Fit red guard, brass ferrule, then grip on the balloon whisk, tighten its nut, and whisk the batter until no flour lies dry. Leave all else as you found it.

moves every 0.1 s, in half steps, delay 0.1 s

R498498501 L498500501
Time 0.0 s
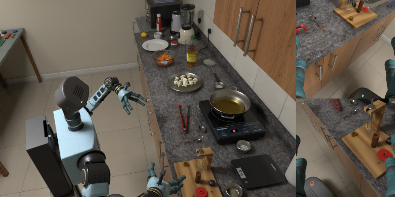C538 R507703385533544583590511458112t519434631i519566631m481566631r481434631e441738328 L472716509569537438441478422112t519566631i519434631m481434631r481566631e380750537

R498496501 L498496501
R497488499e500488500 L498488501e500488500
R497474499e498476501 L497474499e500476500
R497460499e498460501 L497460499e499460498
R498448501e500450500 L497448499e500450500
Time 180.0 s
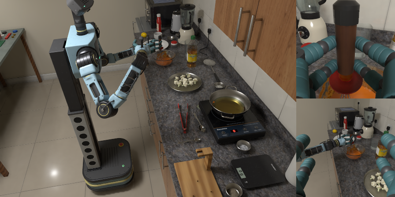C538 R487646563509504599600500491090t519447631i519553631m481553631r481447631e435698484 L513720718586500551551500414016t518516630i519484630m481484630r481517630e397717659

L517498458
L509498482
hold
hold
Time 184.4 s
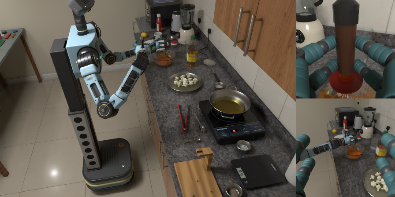C538 R488646563510504599600500490090t519447631i519553631m481553631r481447631e435698484 L523720726586500552552500414016t519516630i519484630m481484630r481517630e411715659

L410496426
L461496391
L512496385
L566498411
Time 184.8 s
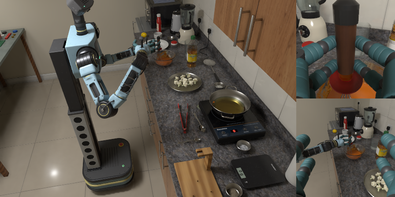C538 R488646563509504599600500491090t519447631i519553631m481553631r481447631e435698484 L510720714586500551551500414016t519516630i519484630m481484630r481517630e393718657

L600498448e608488439
L610498506
L598498555
L553498596
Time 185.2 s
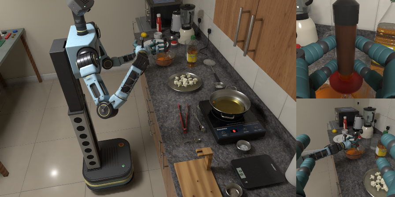C538 R488646563510504599600500490090t519447631i519553631m481553631r481447631e435698484 L526720708586500552552500414016t519516630i519484630m481484630r481517630e407717645

L501496616
L442496605
L399496574
L383498512
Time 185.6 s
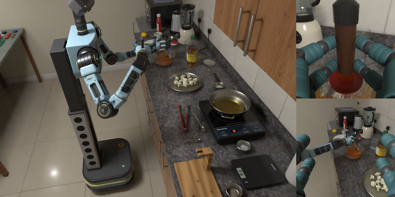C538 R488646563510504599600500490090t519447631i519553631m481553631r481447631e435698484 L526720724586500552552500414016t519516630i519484630m481484630r481517630e413714657

L391496456
L429496408
L476496385
L535498394
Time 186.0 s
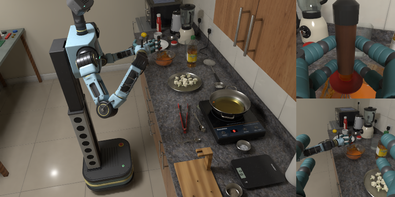C538 R487646563509504599600500491090t519447631i519553631m481553631r481447631e435698484 L510720717586500551551500414016t519516630i519484630m481484630r481517630e394717659

L582498420
L609498472
L611498525
L579498574
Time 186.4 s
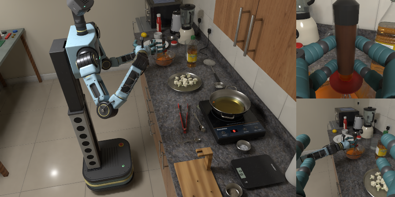C538 R488646563510504599600500490090t519447631i519553631m481553631r481447631e435698484 L523720707586500552552500414016t519516630i519484630m481484630r481517630e404718645

L535496606
L472496614
L424496597
L395498544
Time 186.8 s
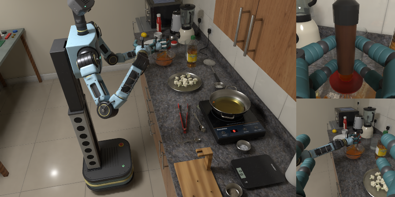C538 R488646563510504599600500490090t519447631i519553631m481553631r481447631e435698484 L528720722586500552552500414016t519516630i519484630m481484630r481517630e415714654

L393496491
L424496470
L458496477
hold
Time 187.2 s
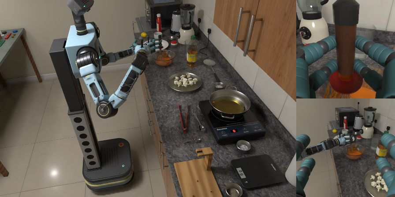C538 R487646563509504599600500491090t519447631i519553631m481553631r481447631e435698484 L513719723586500551551500414016t519516630i519484630m481484630r481517630e398717660

hold
hold
hold
L496496499
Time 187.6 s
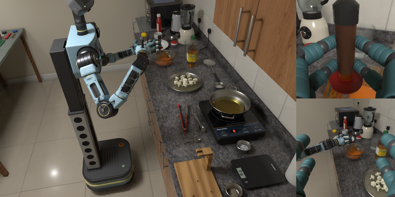C538 R488646563510504599600500490090t519447631i519553631m481553631r481447631e435698484 L512720722586500551551500414016t519516630i519484630m481484630r481517630e396717659

hold
hold
hold
L498498465
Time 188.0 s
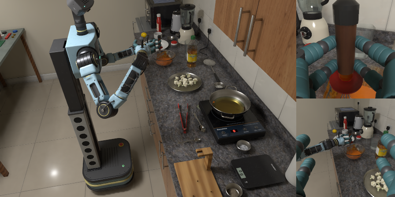C538 R488646563510504599600500490090t519447631i519553631m481553631r481447631e435698484 L512719722586500551551500414016t519516630i519484630m481484630r481517630e396717659

L502498434e497510455
L523498420
L547498435
L561496470
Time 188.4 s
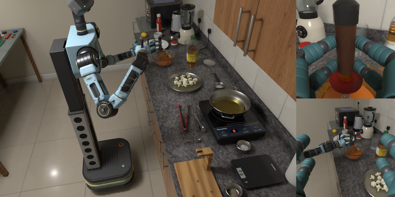C538 R488646563510504599600500490090t519447631i519553631m481553631r481447631e435698484 L514719713586500552552500414016t519516630i519484630m481484630r481517630e396718654

L563498503
L547498532
L529500545
L501498551
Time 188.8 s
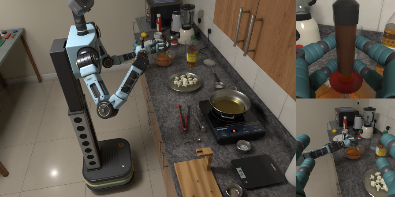C538 R488646563510504599600500490090t519447631i519553631m481553631r481447631e435698484 L524719713586500552552500414016t519516630i519484630m481484630r481517630e407717650

L478496546
L460498531
L449498512
L449498486
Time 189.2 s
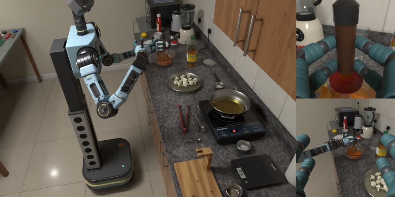C538 R488646563510504599600500490090t519447631i519553631m481553631r481447631e435698484 L521719720586500551551500414016t519516630i519484630m481484630r481517630e406716656

L453496464
L476496445e473510465
L504498435e502508451
L540498445
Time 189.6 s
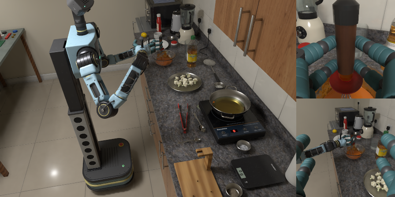C538 R488646563510504599600500490090t519447631i519553631m481553631r481447631e435698484 L515719714586500551551500414016t519516630i519484630m481484630r481517630e398718655

L568498465
L582498505
L577498545
L542498583
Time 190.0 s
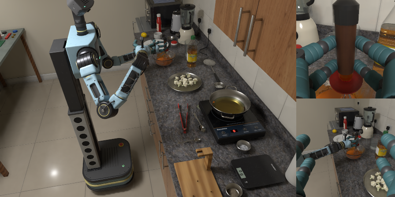C538 R488646563510504599600500490090t519447631i519553631m481553631r481447631e435698484 L526719710586500552552500414016t519516630i519484630m481484630r481517630e408717648

L497498605
L440498593
L399498561
L386496500
